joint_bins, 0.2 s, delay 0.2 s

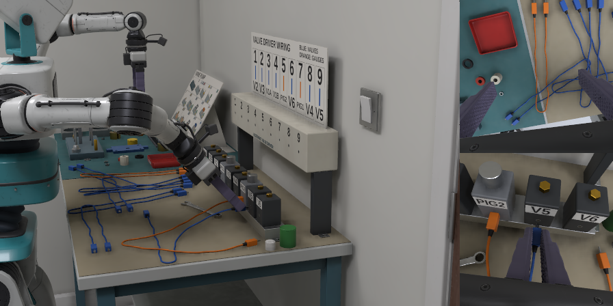R joints 97 37 -115 108 45 -59 86, 588 -146 63, 64 4 -76, 7 -100 0, 13. L joints -13 117 22 100 117 -92 18, 392 437 247, 0 0 -100, 0 -100 0, 128. Torso joints 374. Base. Camera 220 -1800 626, 20 95 -24, 98 -21 -2

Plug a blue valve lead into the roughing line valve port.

128 127 128 125 129 130 126 0 128 128 128 128 128 128 128 255 128 128 128 128
